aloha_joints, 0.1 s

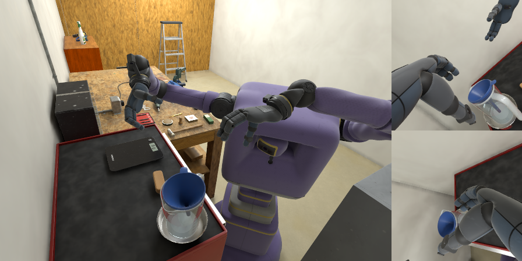R joints 11 92 35 103 115 -70 109, 474 -415 307, 44 88 -17, 61 -43 -67, 76, tips 16 -6 106, 26 86 107, 7 86 107. L joints 130 7 -85 90 -108 50 -126, 486 -160 293, 34 -34 -88, -57 67 -48, 75, tips 17 5 106, 26 -86 106, 7 -86 106. Torso joints 293. Camera 928 -148 589, -81 -22 -55, -29 95 6
[2.264, 0.113, -1.488, 1.570, -1.877, 0.864, -2.206, 0.91, 0.017, 0.005, 0.106, 0.026, -0.086, 0.106, 0.007, -0.086, 0.106, 0.193, 1.613, 0.617, 1.797, 2.012, -1.219, 1.899, 0.91, 0.016, -0.006, 0.106, 0.026, 0.086, 0.107, 0.007, 0.086, 0.107, 0.293]

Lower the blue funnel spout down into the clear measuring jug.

done
